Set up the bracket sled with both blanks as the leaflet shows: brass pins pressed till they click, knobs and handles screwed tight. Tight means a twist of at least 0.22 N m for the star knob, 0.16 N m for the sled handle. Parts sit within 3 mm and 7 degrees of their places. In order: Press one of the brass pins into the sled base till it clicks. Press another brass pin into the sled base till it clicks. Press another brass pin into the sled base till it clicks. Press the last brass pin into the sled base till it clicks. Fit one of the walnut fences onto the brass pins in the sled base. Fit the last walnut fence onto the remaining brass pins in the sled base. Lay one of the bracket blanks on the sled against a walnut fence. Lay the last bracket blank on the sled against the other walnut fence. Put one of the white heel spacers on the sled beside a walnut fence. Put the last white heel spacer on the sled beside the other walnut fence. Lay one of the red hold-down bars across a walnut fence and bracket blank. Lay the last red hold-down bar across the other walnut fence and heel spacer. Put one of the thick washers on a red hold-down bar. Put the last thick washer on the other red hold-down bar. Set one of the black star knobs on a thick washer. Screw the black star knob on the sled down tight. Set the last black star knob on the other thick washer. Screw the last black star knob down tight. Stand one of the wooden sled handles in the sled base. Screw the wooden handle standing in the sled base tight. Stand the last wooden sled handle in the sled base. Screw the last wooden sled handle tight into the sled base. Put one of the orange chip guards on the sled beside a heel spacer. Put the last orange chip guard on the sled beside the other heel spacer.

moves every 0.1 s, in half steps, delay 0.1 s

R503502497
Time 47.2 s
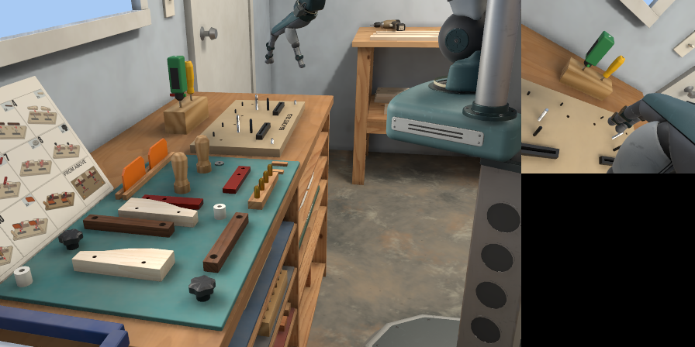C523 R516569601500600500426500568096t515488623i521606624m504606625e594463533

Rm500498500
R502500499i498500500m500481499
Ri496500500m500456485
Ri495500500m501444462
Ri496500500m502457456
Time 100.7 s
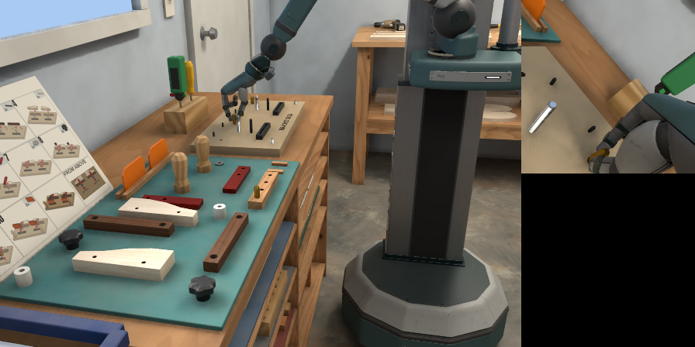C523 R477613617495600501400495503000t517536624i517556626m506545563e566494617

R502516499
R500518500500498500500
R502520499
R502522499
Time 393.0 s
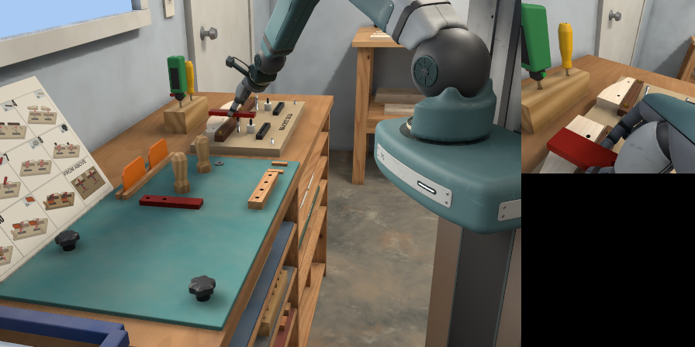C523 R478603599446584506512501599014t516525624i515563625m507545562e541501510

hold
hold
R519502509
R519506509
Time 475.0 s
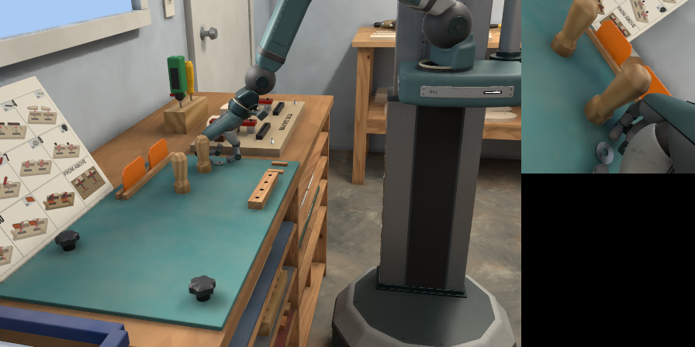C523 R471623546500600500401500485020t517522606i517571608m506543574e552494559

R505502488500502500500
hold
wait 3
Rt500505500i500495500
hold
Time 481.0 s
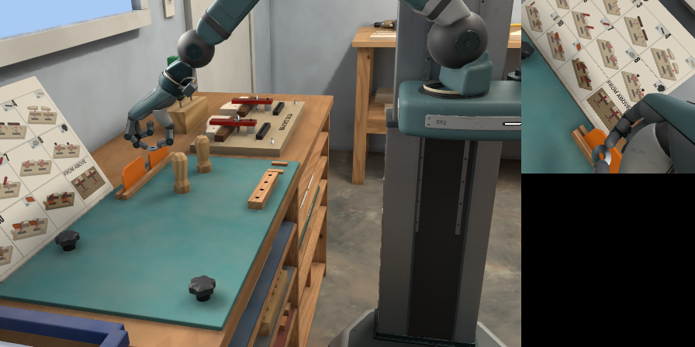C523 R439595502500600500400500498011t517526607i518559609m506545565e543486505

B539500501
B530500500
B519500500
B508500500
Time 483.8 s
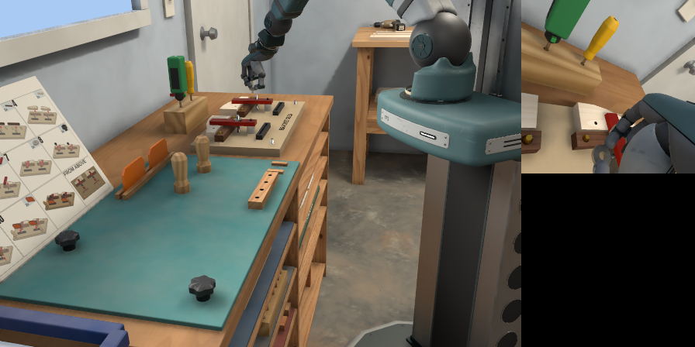C523 R495595631500600500443500582011t517526607i518559609m506545565e555486547

B500500478
B499500485
R503506510
hold
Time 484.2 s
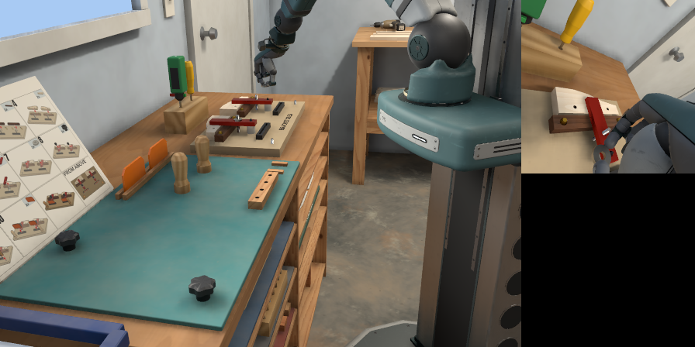C523 R502594635501600501450499586011t517526607i518559609m506545565e558487552

hold
hold
hold
hold
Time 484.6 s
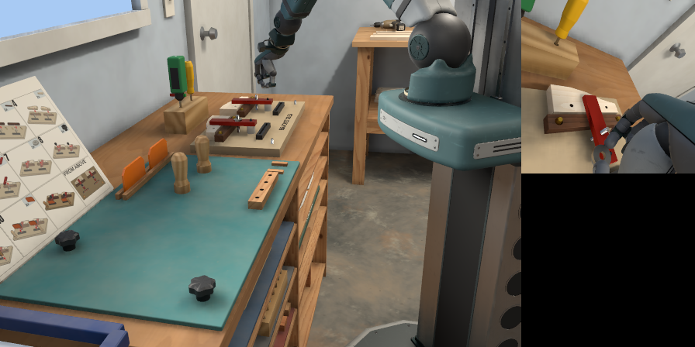C523 R502596638501600500450500587011t517526607i518559609m506545565e557489553

hold
hold
hold
R513500503
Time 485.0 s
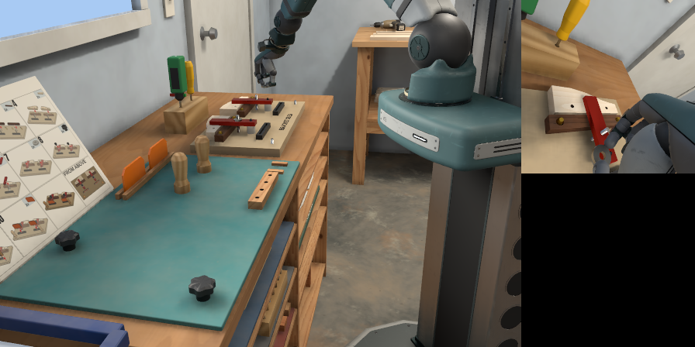C523 R502595637501600501450500587011t517526607i518559609m506545565e557488553

R510504512
R498516538499504504500
R488526561497506505500
R486530570497506505500
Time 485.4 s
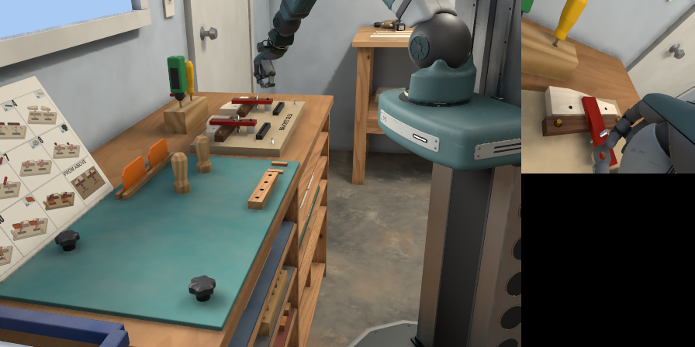C523 R500597641500600500451500587011t517526607i518559609m506545565e556491555

R489528565500506506500
R494522554500506506500
R500514537499504504500
R506508521
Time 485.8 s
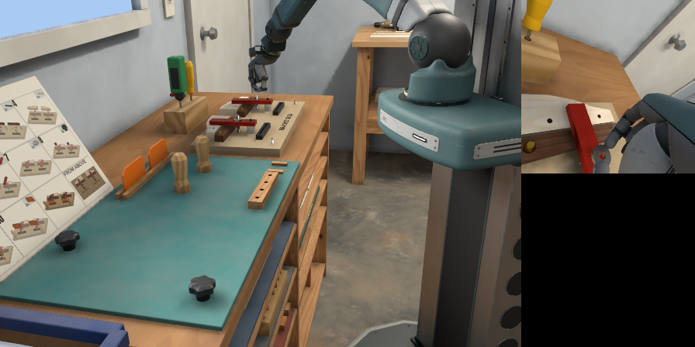C523 R495603654497600499456500590011t517526607i518559609m506545565e553505563

hold
hold
hold
R513498503501500502500
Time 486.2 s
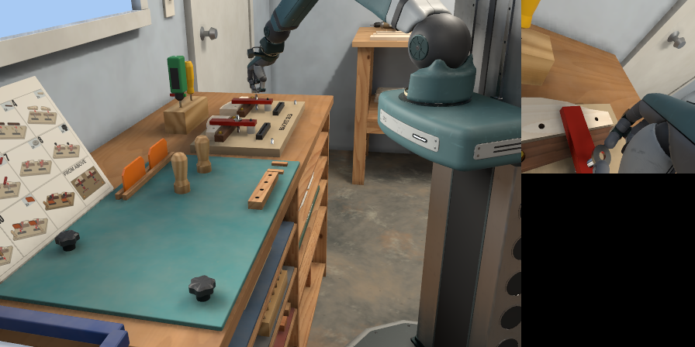C523 R494604656497600499456500590011t517526607i518559609m506545565e552507564

R513500503
R513504503501500502500
R512508505
R512506505499500502500
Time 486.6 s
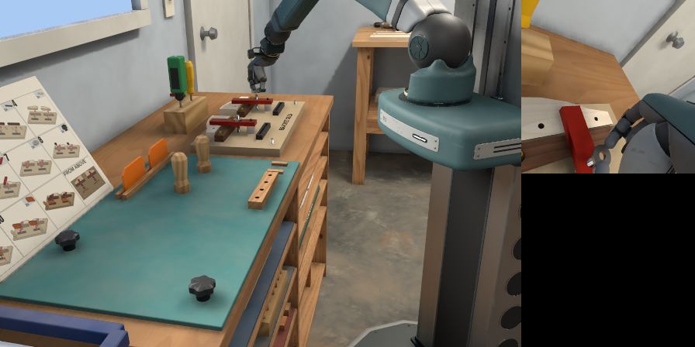C523 R495604656496600499457499590011t517526607i518559609m506545565e552507564

hold
hold
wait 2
R516500504
R518500505501500502500
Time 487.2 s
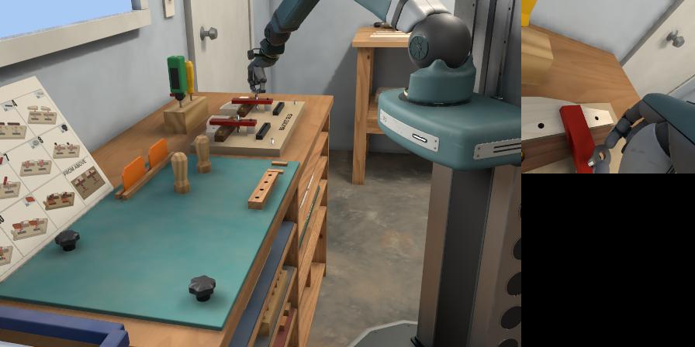C523 R494605656496600499457499590011t517526607i518559609m506545565e552508564

R519500507
R519500507
R519500509
R519500509500500500500
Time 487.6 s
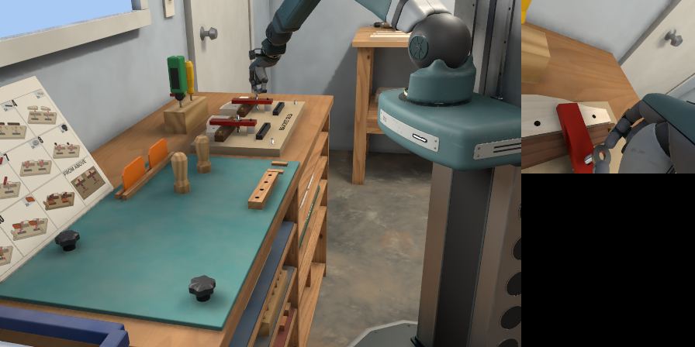C523 R496605657496600500458499591011t517526607i518559609m506545565e553508565

R518500505
hold
hold
R503500497499498502500
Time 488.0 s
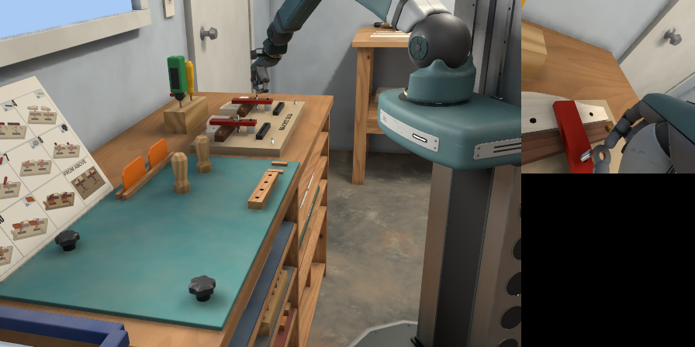C523 R497605658496600500458499591011t517526607i518559609m506545565e553508565

R496500493
R500500494
hold
hold
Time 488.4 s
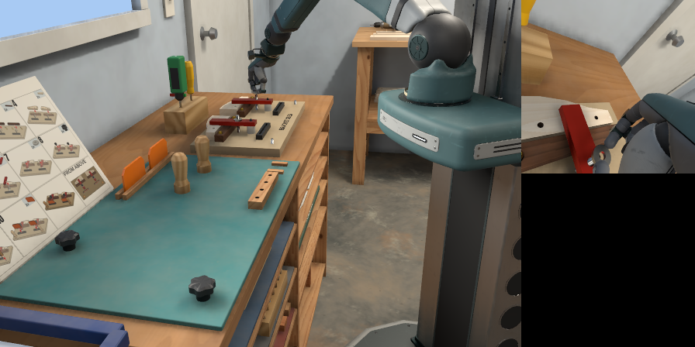C523 R495605656496600499458499591011t517526607i518559609m506545565e552507564

hold
R511504503
R509508504500498500500
R510506506
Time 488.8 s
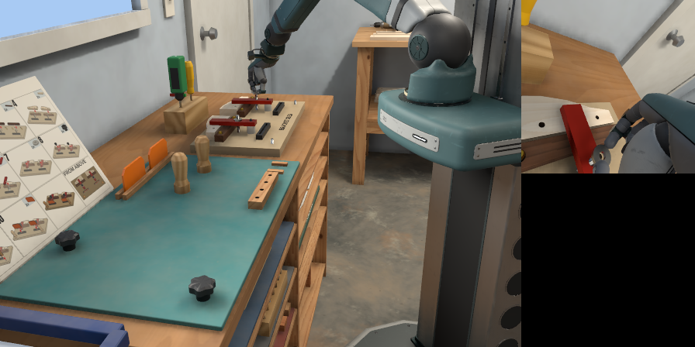C523 R495605656496600499457499590011t517526607i518559609m506545565e552508564

R510502506
R511500503
hold
R513500501
R513500501
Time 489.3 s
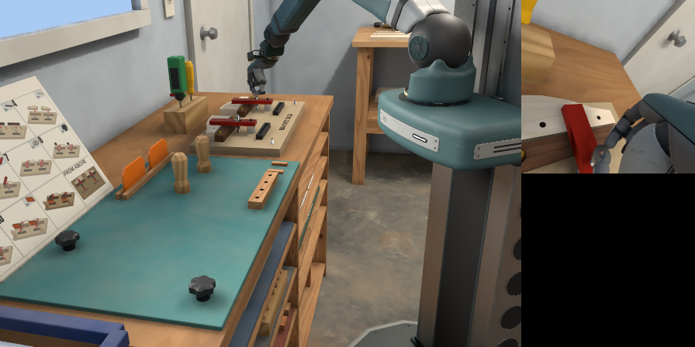C523 R494606656496600499457499590011t517526607i518559609m506545565e552509565

R513500501
R515500502
hold
R514500504
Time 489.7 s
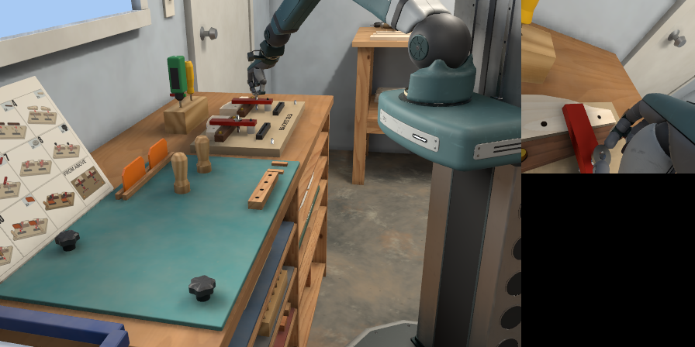C523 R494606656496600499457499590011t517526607i518559609m506545565e552508565

R514500504
R514500504
R512500505
R510500506
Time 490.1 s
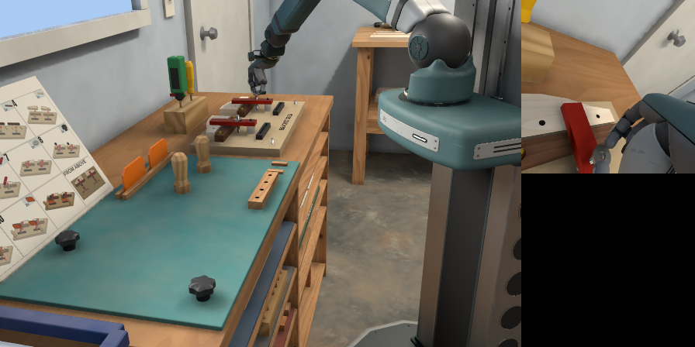C523 R495606656496600499457499590011t517526607i518559609m506545565e552508565

hold
R509500504
R511500501
R513502501
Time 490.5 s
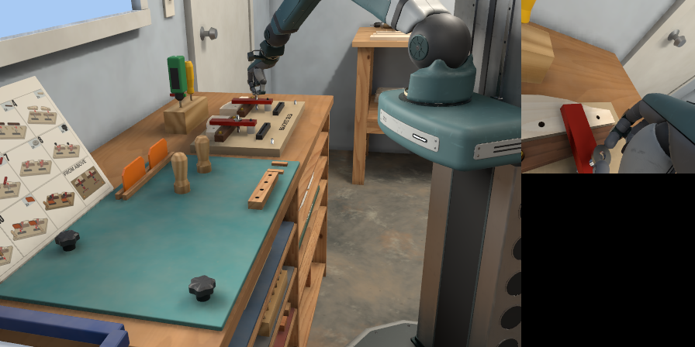C523 R494606656496600499457499590011t517526607i518559609m506545565e552509565

R513504501
hold
R513504503
hold
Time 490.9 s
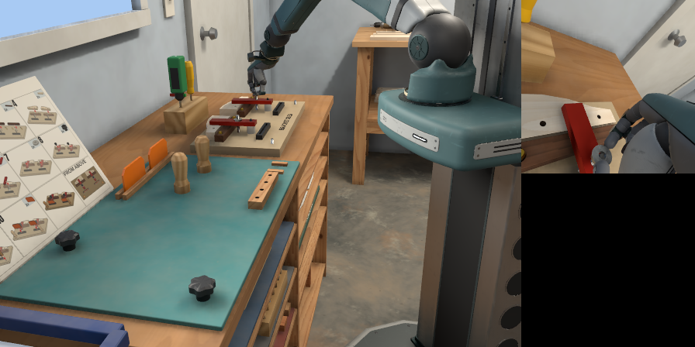C523 R494606656496600499457499590011t517526607i518559609m506545565e552509565

hold
hold
R513494501
R513488501
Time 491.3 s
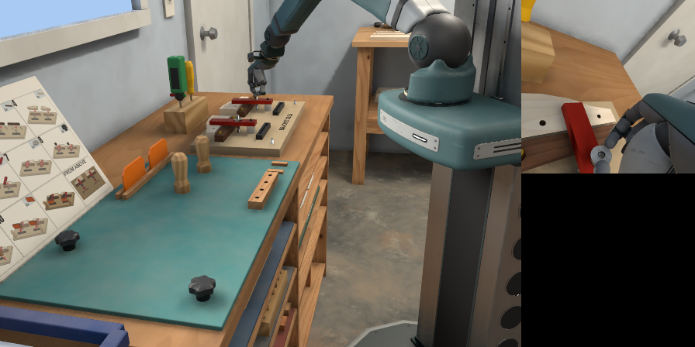C523 R494606656496600499457499590010t517526607i518559609m506545565e552509565

R511488501
R511494503t499502499
hold
hold
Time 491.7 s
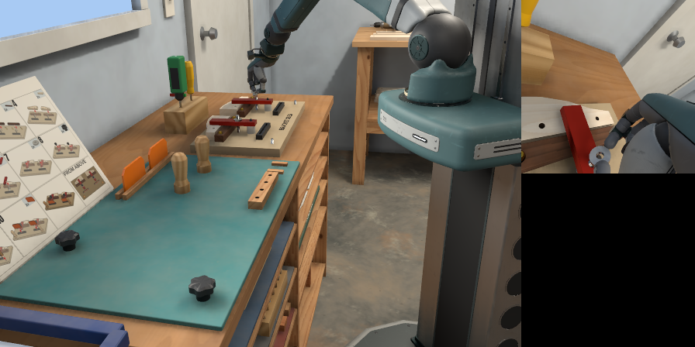C523 R494605656496600499457499590010t516526607i518559609m506545565e552508564

R503494503500496500500
R491492505499492498500
R481496507499490498500
R479504508501490498500
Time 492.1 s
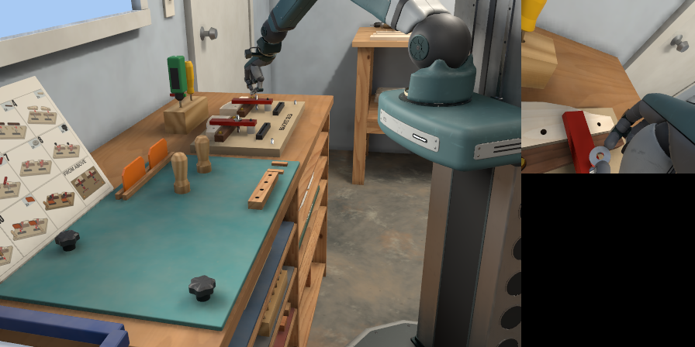C523 R491604656498600499454500589010t516526607i518558609m506545565e551509564

R483512507501490498500
R489522505
R499526504501496502500
R507524502
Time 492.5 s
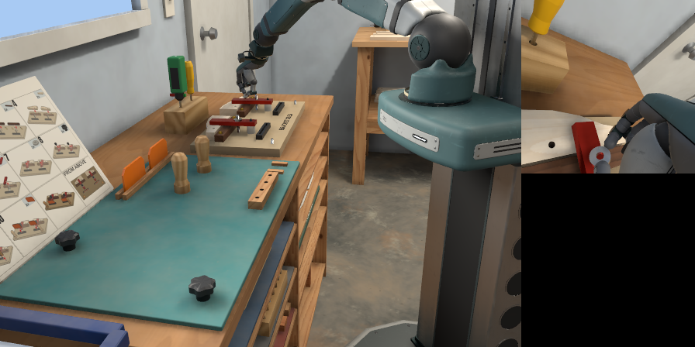C523 R486607658500600499449501586010t516526607i518558609m506545565e548515566

R511516501
hold
R513500503t501503499i500496499
Ri500498500
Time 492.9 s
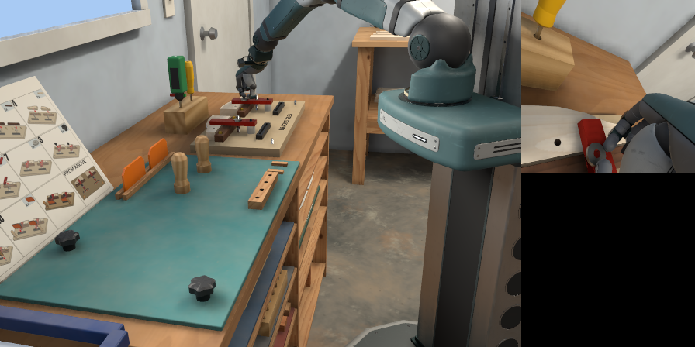C523 R486610657500600500449500586006t516528606i519553606m506545565e547517566

Rt502504501i500498502m500499510
Rt501504501
Rt501504500
Rt500496500i498516500m500500502
